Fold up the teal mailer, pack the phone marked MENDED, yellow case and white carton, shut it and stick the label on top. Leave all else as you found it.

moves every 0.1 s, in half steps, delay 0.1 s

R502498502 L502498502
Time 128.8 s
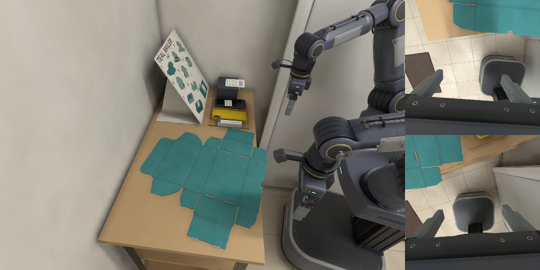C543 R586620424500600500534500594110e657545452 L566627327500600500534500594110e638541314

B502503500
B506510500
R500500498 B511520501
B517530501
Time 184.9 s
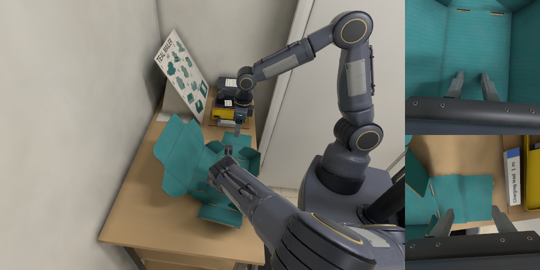C543 R538649418499600494526506596070e603545412 L521660359511590542597500474032e536566272

R504516513
hold
hold
R500526498
R500548498
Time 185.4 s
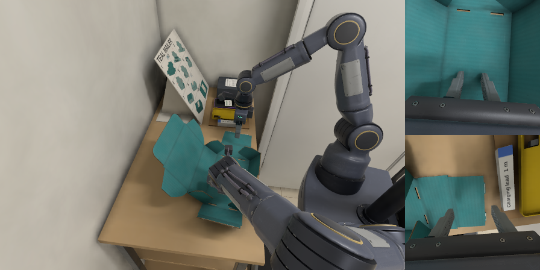C543 R539653421499600494526506596070e601547414 L521660359511590542597500474032e536566272

R500546498
R500526498500500502500
R500512498
R500504500
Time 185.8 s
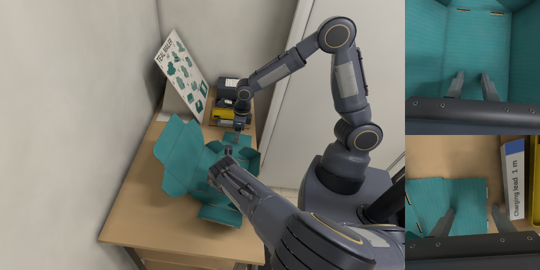C543 R539661421498600494526506596070e596549415 L521660359511590542597500474032e536566272

hold
hold
R498500490
R495498483
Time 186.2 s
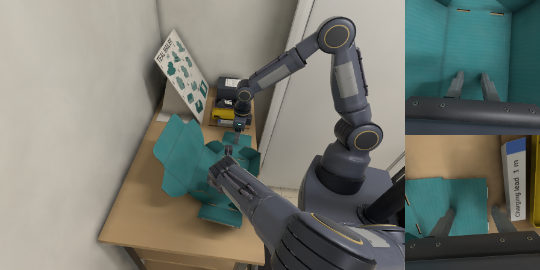C543 R539661420498600495526505596070e596549414 L521660359511590542597500474032e536566272

R495498483
R499498492
R499492494
R499486494
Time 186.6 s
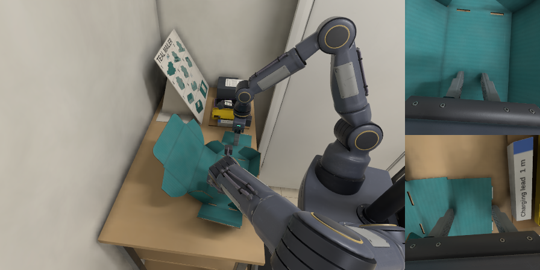C543 R539661419498600495526505596071e596549414 L521660359511590542597500474032e536566272

R499480492
R499480492
R499490496
R500502498
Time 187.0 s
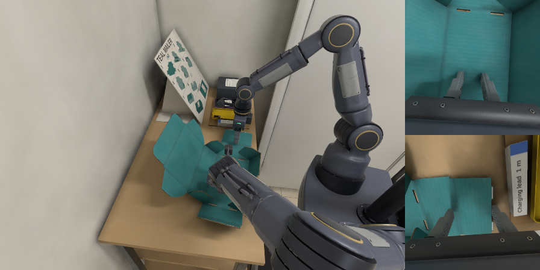C543 R539658418498600495526505596071e598548413 L521660359511590542597500474032e536566272

R500510502
R503512504
R503510504500500500500
R501508504
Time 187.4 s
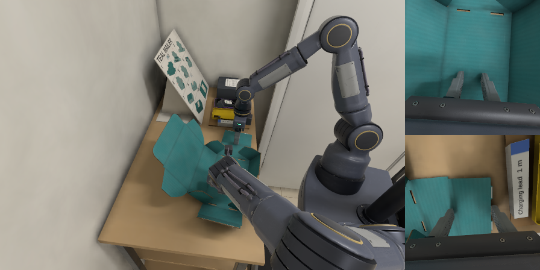C543 R539660419498600495526505596070e597549414 L521660359511590542597500474032e536566272

R500508502
R500506500
R499502494
R498500490
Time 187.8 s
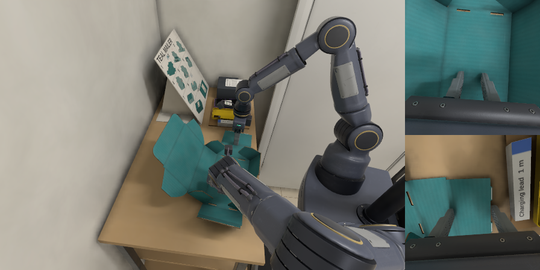C543 R539661419498600495526505596070e596549414 L521660359511590542597500474032e536566272

hold
hold
R501490494
R501480494
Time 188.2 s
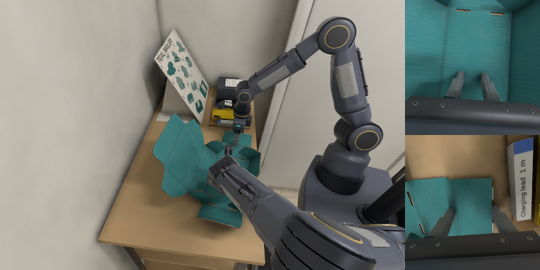C543 R538661419498600495526505596071e596549413 L521660359511590542597500474032e536566272

R499470492
R498460488498500500497
R497450482
R496446478
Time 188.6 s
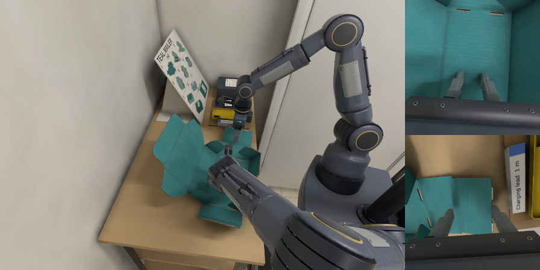C543 R538653417499600495526505596071e600546412 L521660359511590542597500474032e536566272

R493444473500500500493
R492444465500500500487
R488448457
R487452450498500500493
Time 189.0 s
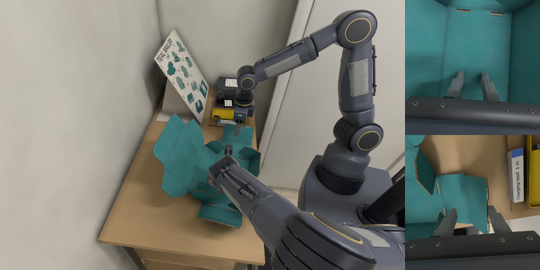C543 R537641410499600496526504596058e605543409 L521660359511590542597500474032e536566272

R483458442
R482464434498500502493
R481474428
R480482424e484496468
